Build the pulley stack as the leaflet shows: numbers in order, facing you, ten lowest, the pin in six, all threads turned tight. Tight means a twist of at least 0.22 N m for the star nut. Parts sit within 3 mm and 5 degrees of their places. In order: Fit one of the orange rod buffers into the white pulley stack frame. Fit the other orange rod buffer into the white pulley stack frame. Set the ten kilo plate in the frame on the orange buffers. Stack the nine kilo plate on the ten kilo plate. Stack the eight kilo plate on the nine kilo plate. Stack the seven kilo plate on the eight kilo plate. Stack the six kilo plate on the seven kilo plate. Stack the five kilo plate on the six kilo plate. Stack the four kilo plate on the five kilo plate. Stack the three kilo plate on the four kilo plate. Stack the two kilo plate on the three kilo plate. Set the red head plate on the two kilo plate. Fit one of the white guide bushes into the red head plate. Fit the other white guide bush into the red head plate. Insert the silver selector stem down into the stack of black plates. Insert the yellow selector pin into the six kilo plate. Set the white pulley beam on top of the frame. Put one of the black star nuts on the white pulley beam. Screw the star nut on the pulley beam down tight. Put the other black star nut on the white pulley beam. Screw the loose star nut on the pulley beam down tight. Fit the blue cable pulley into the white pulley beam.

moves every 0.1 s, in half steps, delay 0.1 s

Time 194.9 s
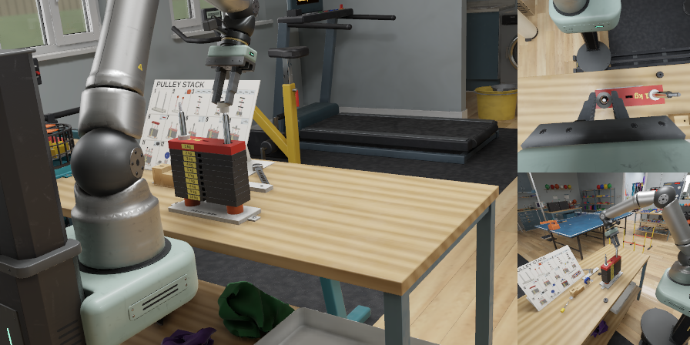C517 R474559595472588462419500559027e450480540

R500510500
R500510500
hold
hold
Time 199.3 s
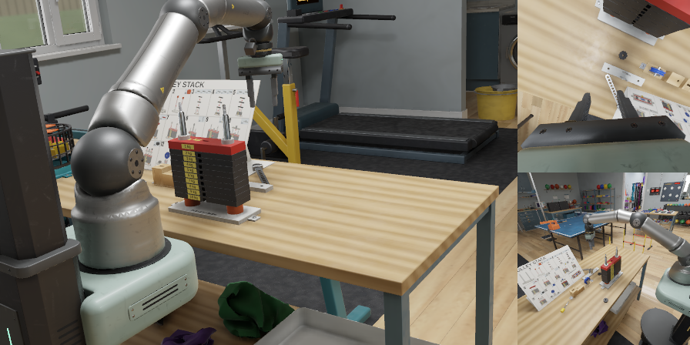C517 R497573650500600499401500513048e462511567

R477580583533468499500
R477588565527474500500
R481590547521480501500
R487578527514488502500
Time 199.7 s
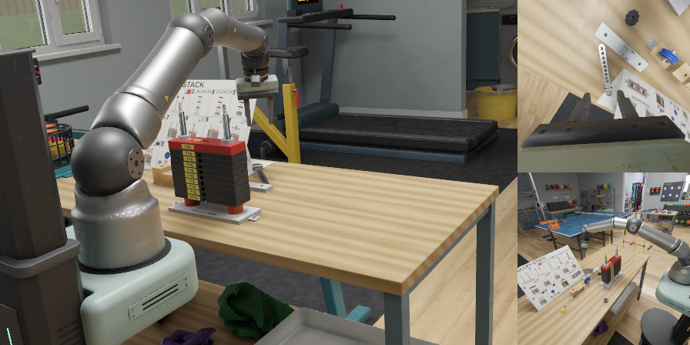C517 R492592669497597522401500488048e464521572

R492564515507494501500
R496544506503498501500
R498528501
R499512498
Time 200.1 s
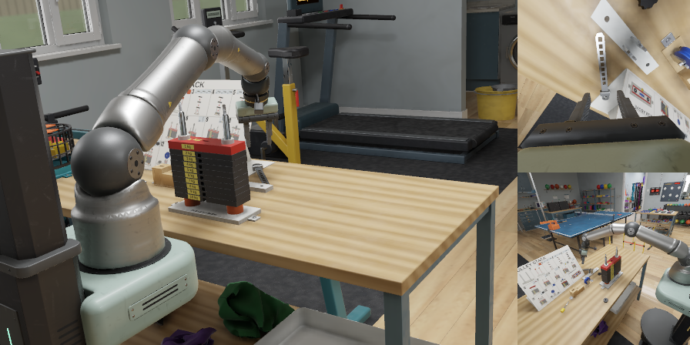C517 R491604672496596527401500484048e465525573

R500504500
hold
hold
hold
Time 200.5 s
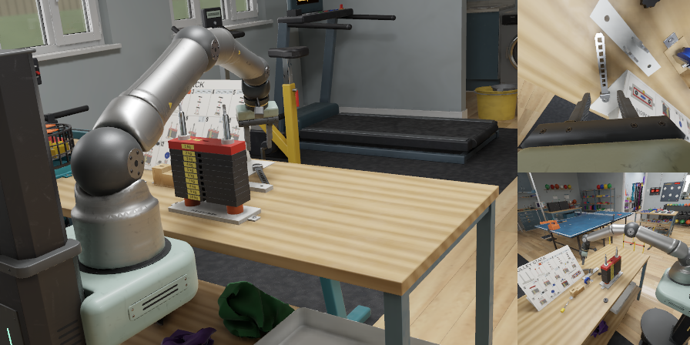C517 R491605672495596527401500484048e465525573

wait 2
R500518500500500500488
R499538503
R499556503
R498562501
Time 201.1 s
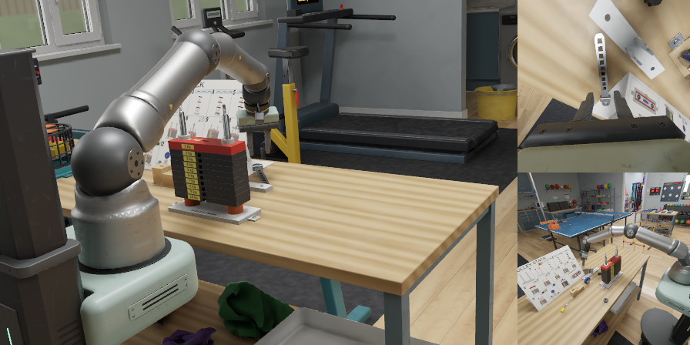C517 R491611672495596527401500484036e465527574

R500560500
R500554500
R500540500
R500526500
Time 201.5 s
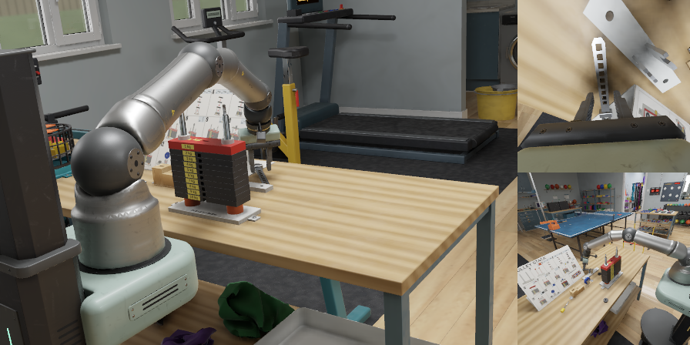C517 R491624672495596527401500484036e466535576

R500512500
hold
hold
hold
R500500500500500500464
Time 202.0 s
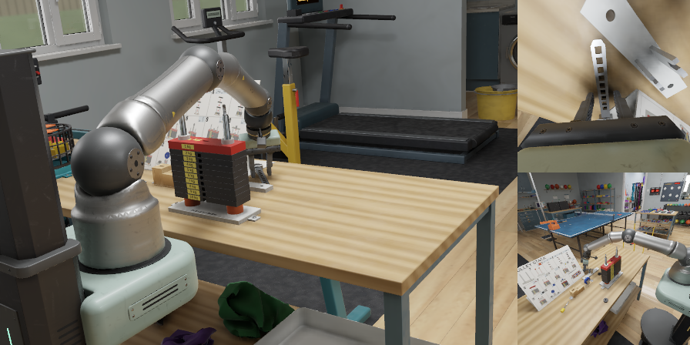C517 R491626672496596527401500484036e467536576

hold
hold
hold
R500490500
R500474500
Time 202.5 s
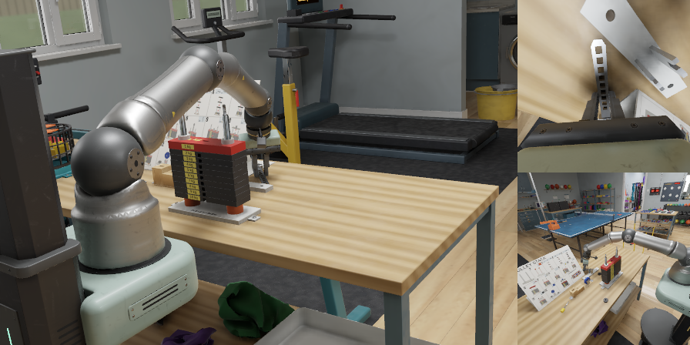C517 R490626672495596527401500484018e467536576

R501464502
R501462502
R500472500
R499486498
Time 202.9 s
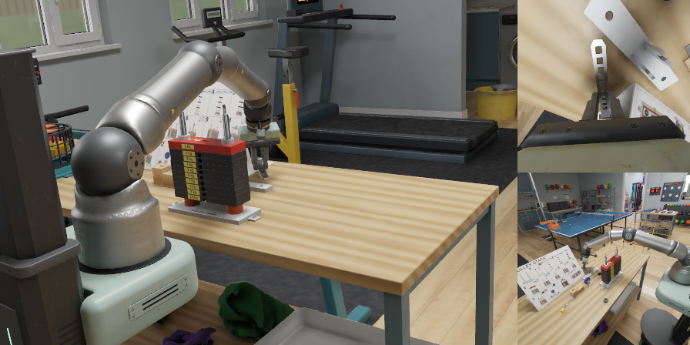C517 R491618672496596527401500484018e466531575

hold
hold
R507492487500502500500
R514486470500506500500
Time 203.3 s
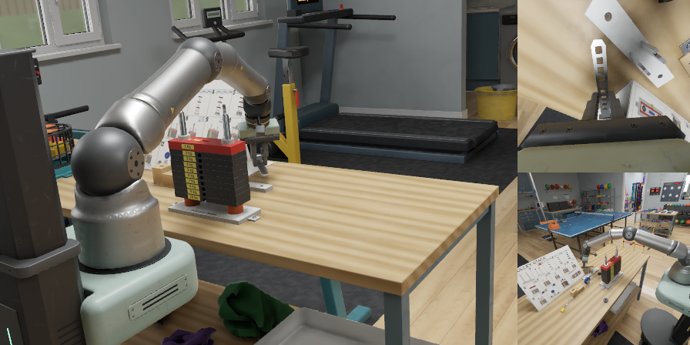C517 R491618672496596527401500484018e466530575

R524478450500510500500e502436472
R530478431500514500500
R537478412500516500500
R544478400500518500500
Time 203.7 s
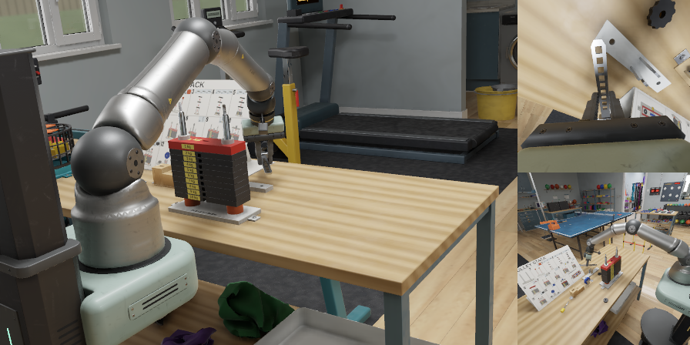C517 R495614662498596527400500491018e467519570

R543478398498518501500
R542480396498518501500
R539482395498516501500
R537480394498516501500
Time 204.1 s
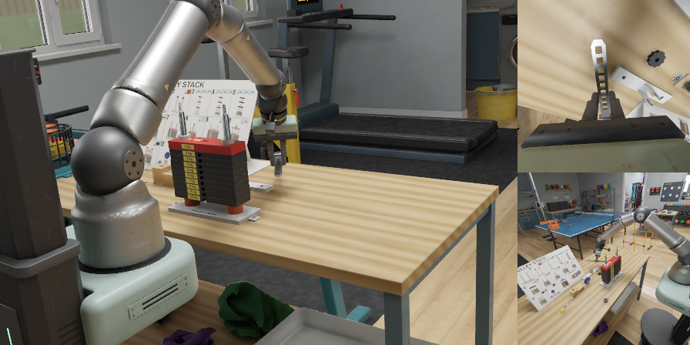C517 R506609637502596527400500506018e470499554

R535482395498516501500
R532484394498516501500
R526486391498516501500
R519488390497518499500
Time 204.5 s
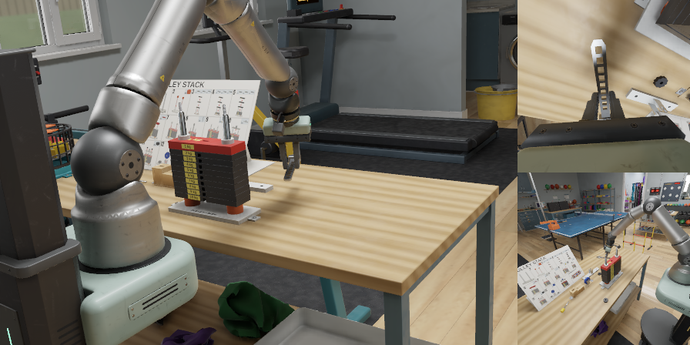C517 R513605613504597526402500519018e471488540

R505490390499522498500
R487496394498526501500
R467516411498528501500
R453538437498524501500
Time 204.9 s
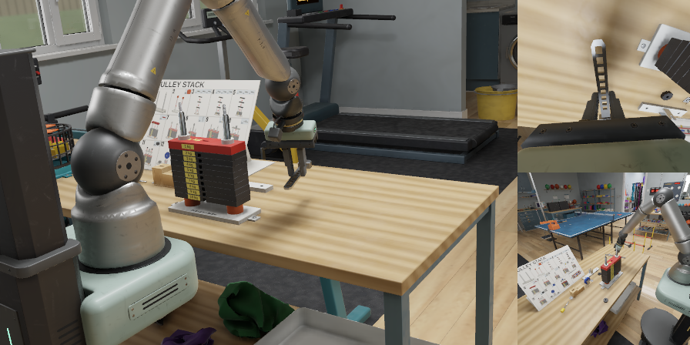C517 R514604592509597524406500533018e468481531

R461550463498516501500
R480550483
R491540496500502500500
R495526498
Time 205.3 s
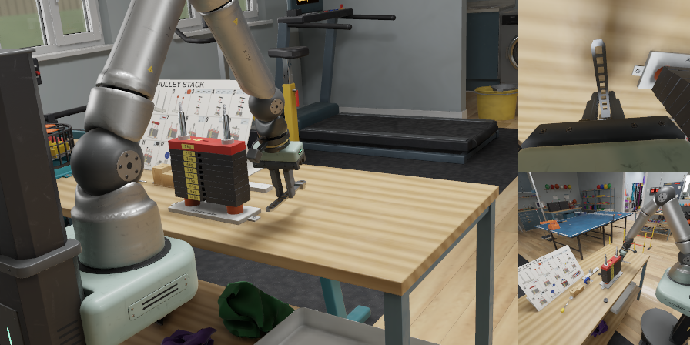C517 R506614583511597522411500545018e467481532

hold
R500502500
hold
hold
R500514500
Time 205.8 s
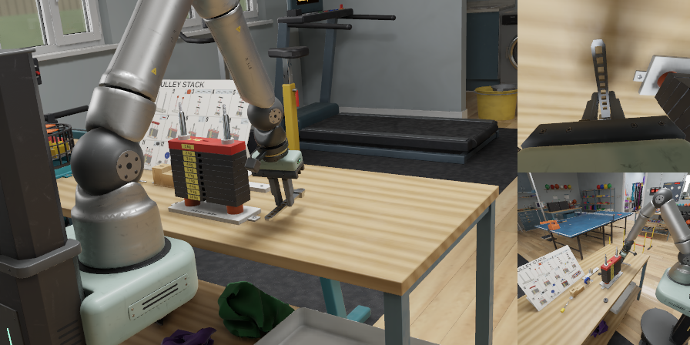C517 R505617582511597522411500545018e469483534

R500530500
R500536500
R500530500
R500522500
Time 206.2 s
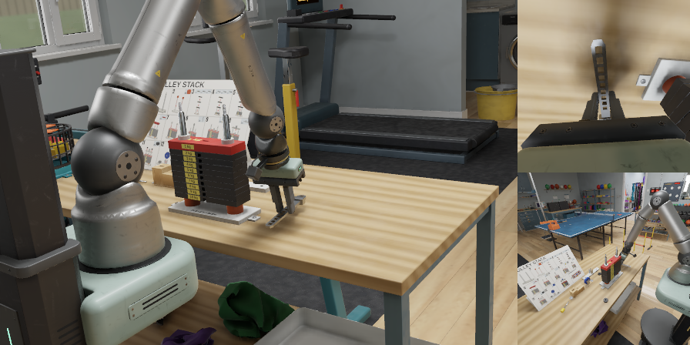C517 R505623582511597522411500545018e474487537

R500514500
R500506500
hold
hold
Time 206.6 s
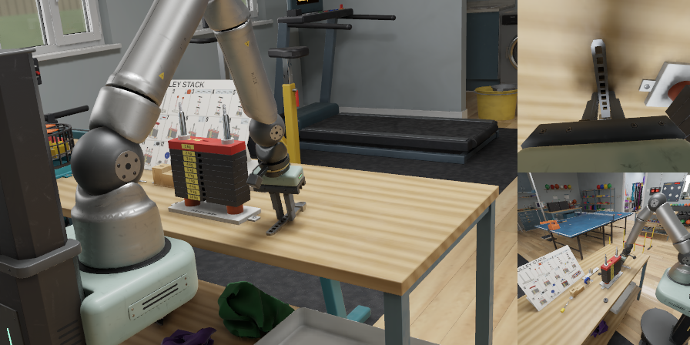C517 R506626582511597522411500545018e475488538

R500500500498500501529
hold
hold
hold
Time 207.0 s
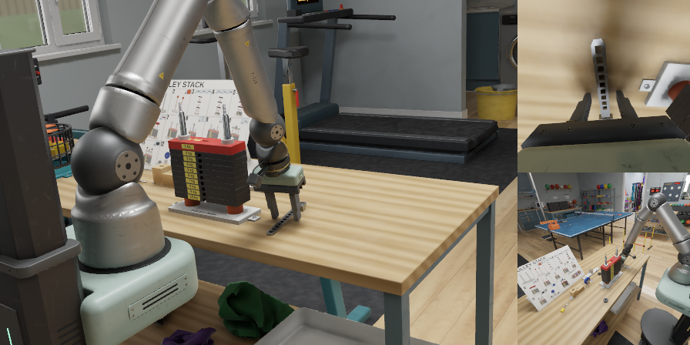C517 R506626582511597521411500545047e474488538

hold
hold
R500482500
R500464500
R500448500
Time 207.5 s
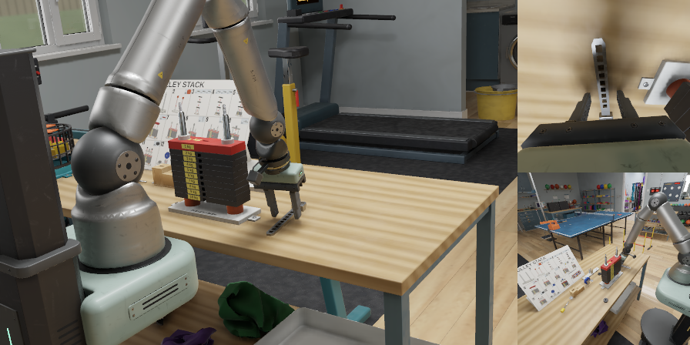C517 R506623582511597521411500545047e474487537

R500442504495500503500
R504456512478500513500
R510478520462500522500e471528562
R515492526450500525500
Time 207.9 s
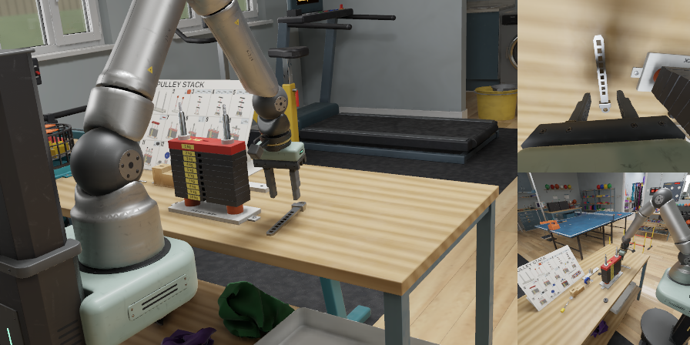C517 R507613585502600506411499546047e464485540

R516492532445500525500
R520496535446500527500
R520498535446500527500
R516500532448500526500
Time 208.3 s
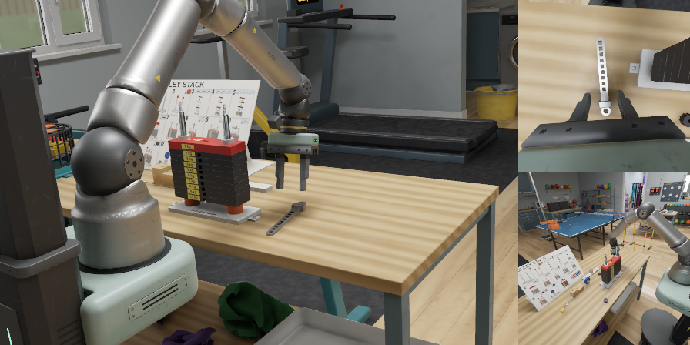C517 R510611591485595472411500546047e467498555

R514502529454500525500
R511502521462500522500
R508504512469500518500
R502508508479500513500
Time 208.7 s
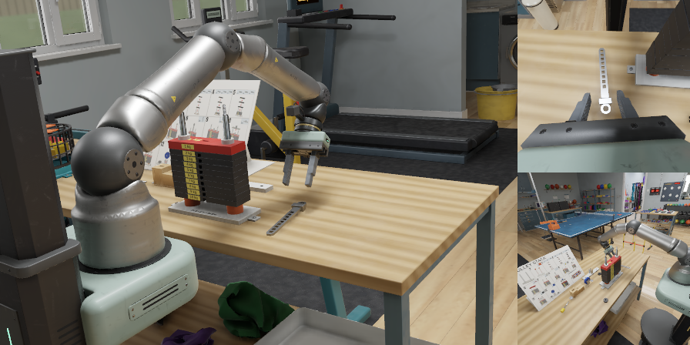C517 R513611597470575441411500545047e478529569

R502510504487502506500
hold
hold
hold
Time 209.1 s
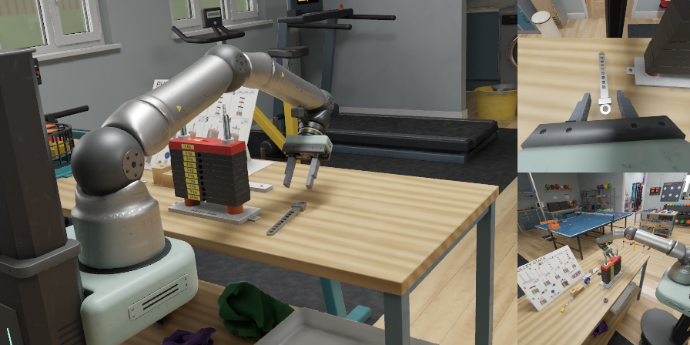C517 R513612598468571437411501546047e480536570

hold
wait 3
R500518500
R500536500501498502500
R500546500
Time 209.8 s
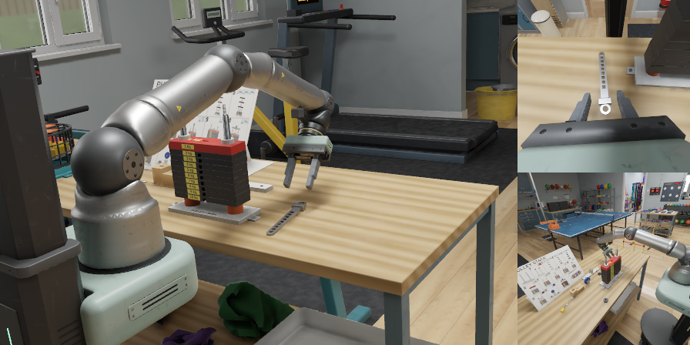C517 R513615598468571437411500546047e480538571

R500546500
R500540500
R500528500
R500512500
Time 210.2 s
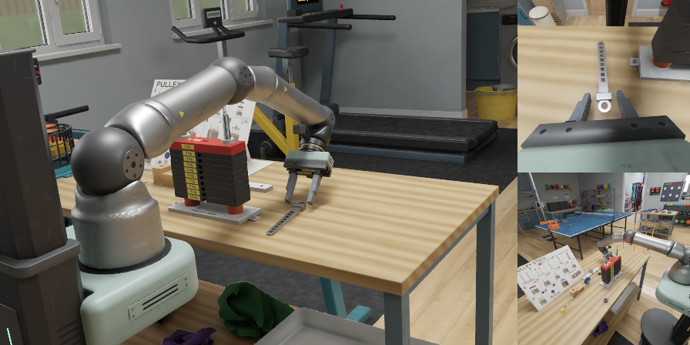C517 R514624598468571437411499545047e481544571

R500504500
hold
hold
R500500500500500500460
R500500500500500500460
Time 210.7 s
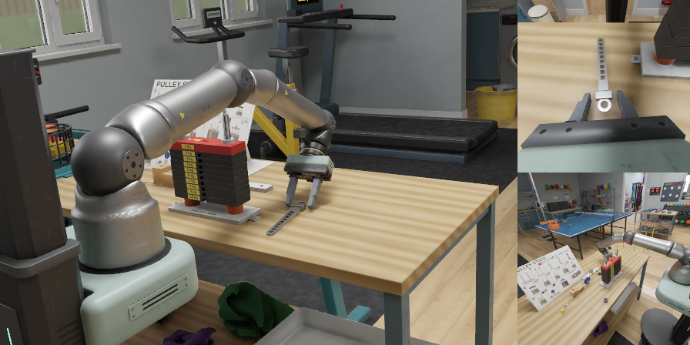C517 R514625598468571437411499545047e481544571

R500500500500500500460
hold
R500490500
R500474500
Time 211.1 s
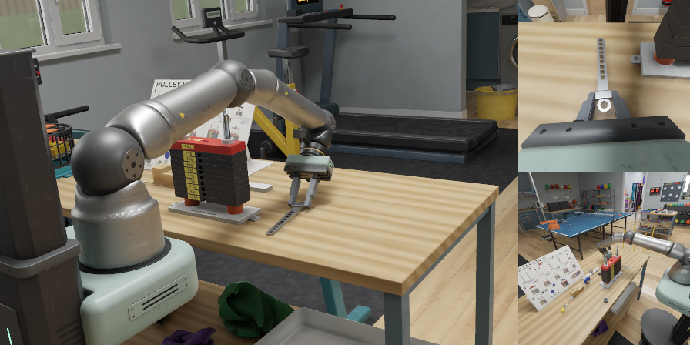C517 R514625598468571437411499545031e481544571

R500464500
R500462500
R500472500
R500486500
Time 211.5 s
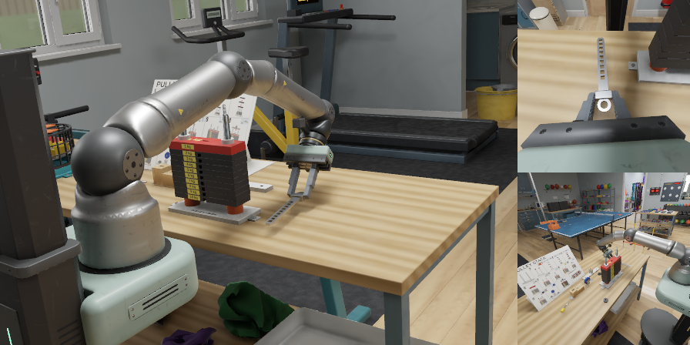C517 R514618598468571437411499545031e481539571

hold
hold
R500482500
R498458501
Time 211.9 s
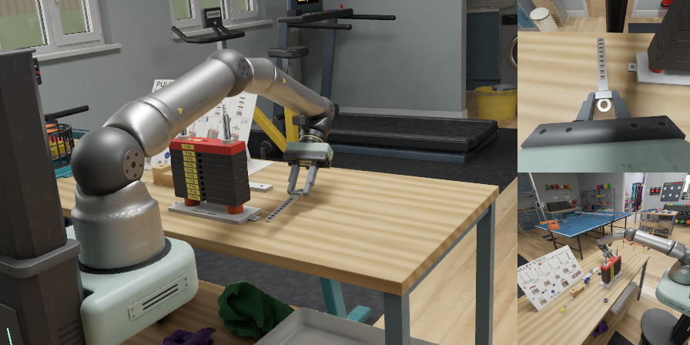C517 R514616598468571437411499545031e480537570

R495430498502500499500
R490410498505502497500
R486392498511502495500
R480386496515502490500
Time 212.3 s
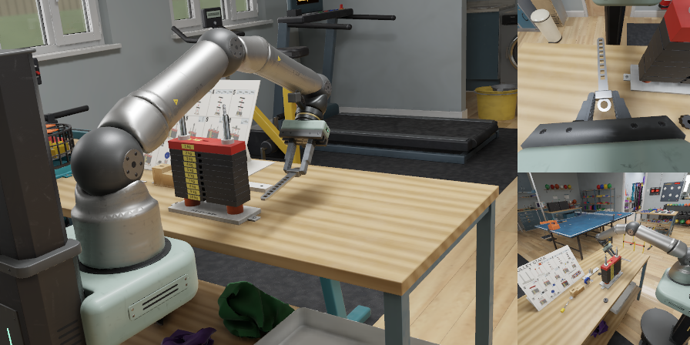C517 R512600598468574440411499546031e478527568

R475384495521502487500
R469384496525502487500e442384442
R464388496529504486500
R460390496529504483500
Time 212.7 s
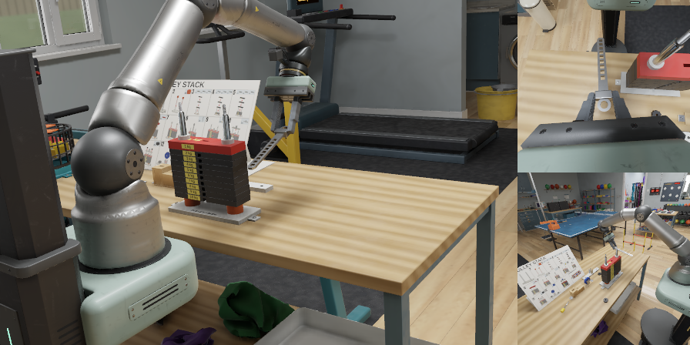C517 R505572597476587457412500548031e464496554

R454390494531504482500
R449394496533504481500
R444398499535504480500
R436402501536504478500
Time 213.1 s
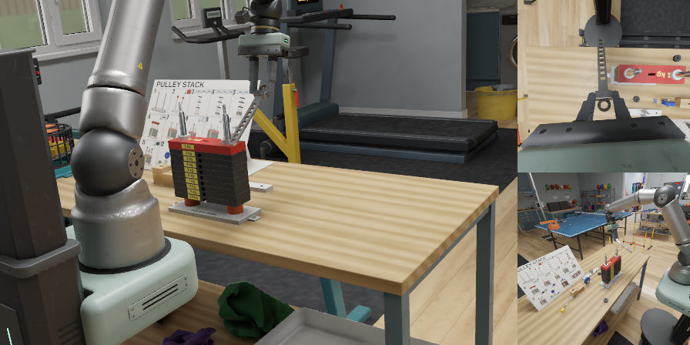C517 R496552596488597479413500550031e454480538

R427410505541506475500
R420420514548506471500
R419444521551506468500
R421468526550506466500
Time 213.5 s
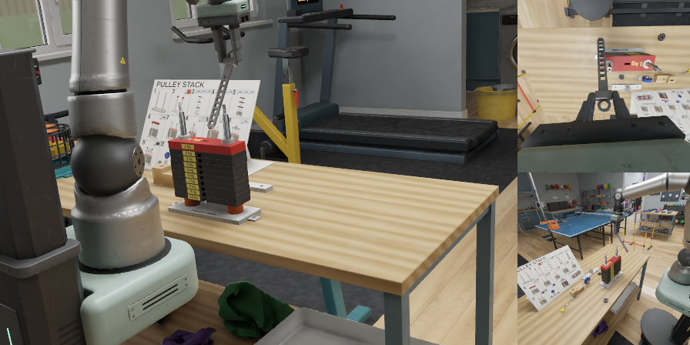C517 R477533598512598517416501554031e438466504

R432492530548506467500
R444510530546506468500
R455522527540506473500
R466526522532504479500
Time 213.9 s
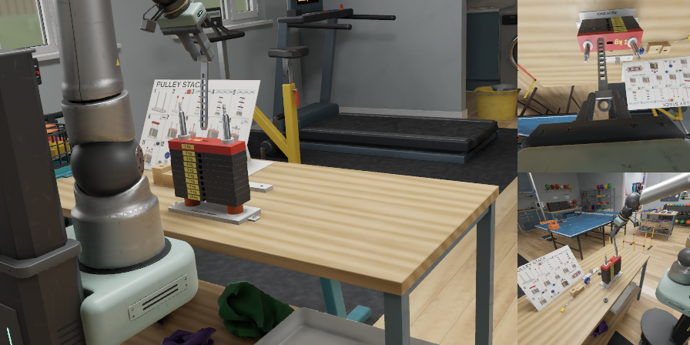C517 R465533604533583545419501558031e435465491

R479526515519502488500
R488522508509500496500
R497512504504500498500
hold
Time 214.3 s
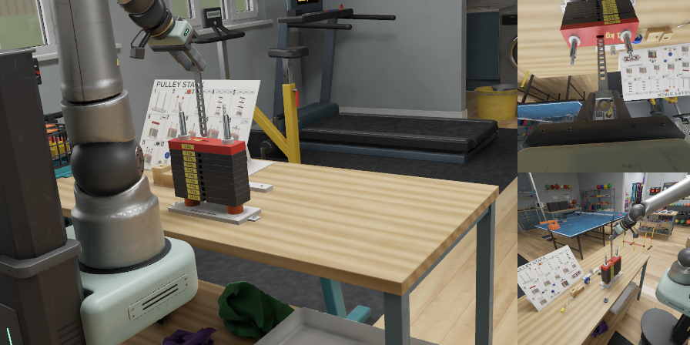C517 R461538607540573555419500559031e434465489

hold
R502500499
R502504499
R502508499
R500508500501502497500
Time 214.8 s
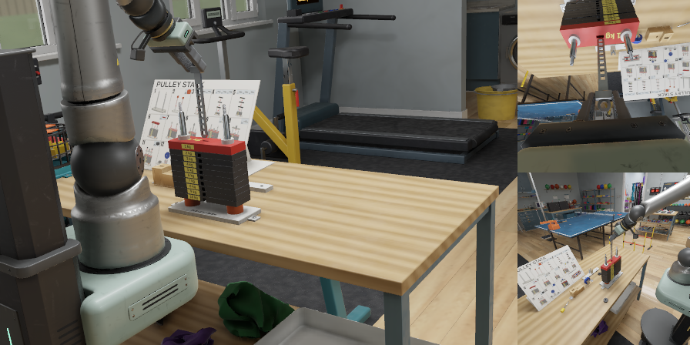C517 R461539607540573555419500559031e434465489

R499508498
R499510498
R500510500
R500508500
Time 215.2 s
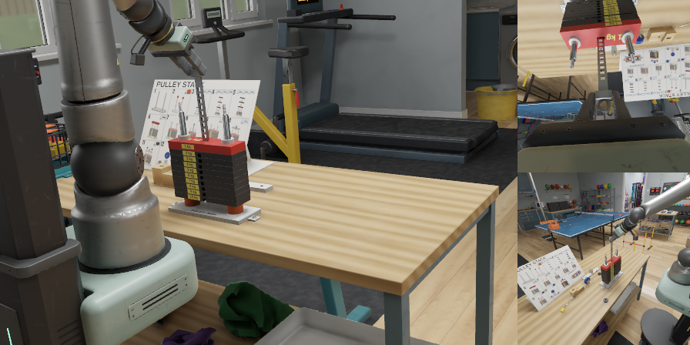C517 R461541606542573555420501560031e434465491

R500508500
R500508500
R500508500
hold
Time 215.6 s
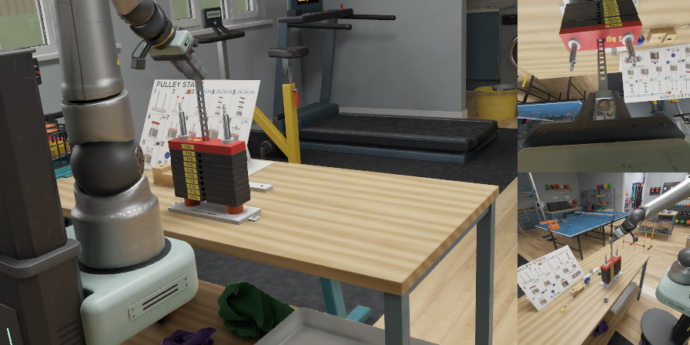C517 R461543607541573555420501560031e434465491

hold
hold
R500516500
R500534500500498500500
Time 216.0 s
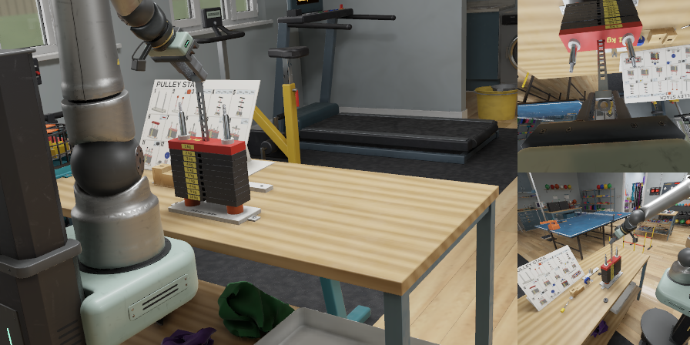C517 R461545606541573555420501560032e434465492

R498548501
R499554498
R499558498
R500560500
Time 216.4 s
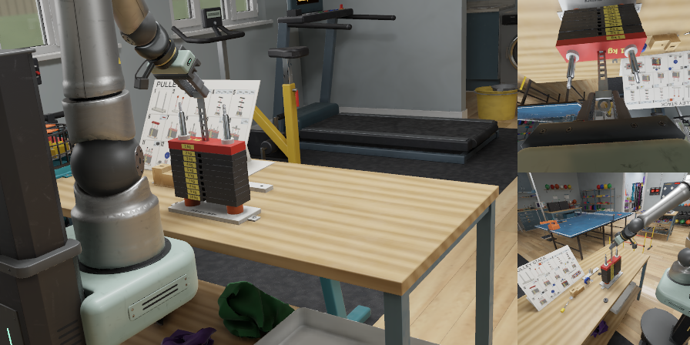C517 R461557606541573555419501559032e434465498

R500560500
R500560500
R499560498
R499556498
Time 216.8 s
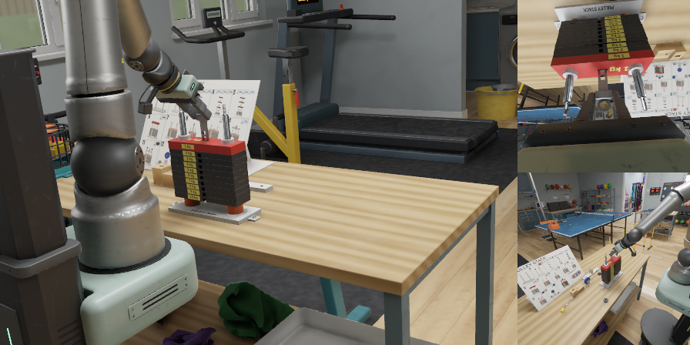C517 R461570606541573555419501559032e435466507

R500548500
R500536500
R500526500
R499516498
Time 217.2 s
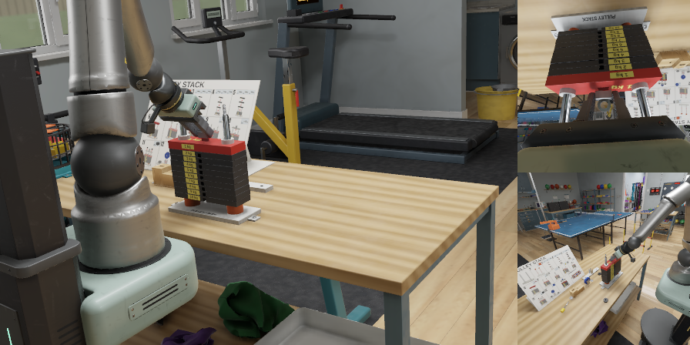C517 R461578607541573555419501559032e435468514

R500508500
R500502500498500501500
hold
hold
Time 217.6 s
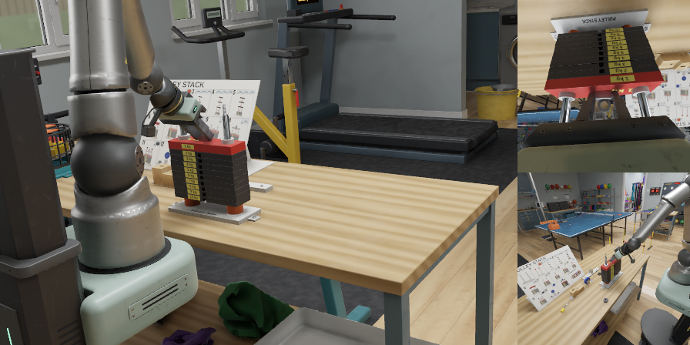C517 R461579607541573555419501559031e436468515

R499504498500500500516
hold
R500500500
hold
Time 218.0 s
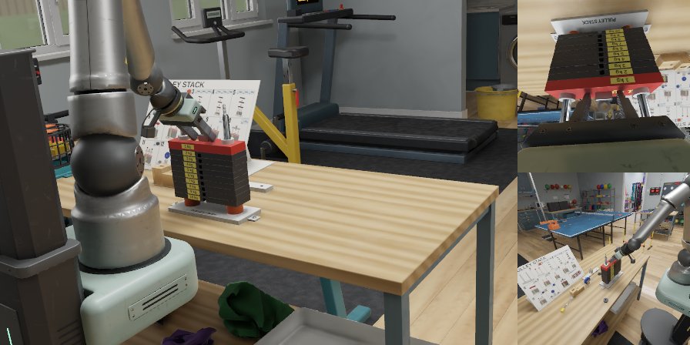C517 R461580606541573555419501559047e436468515

hold
hold
R493488490
R485474479498502501500
R476464470496506504500
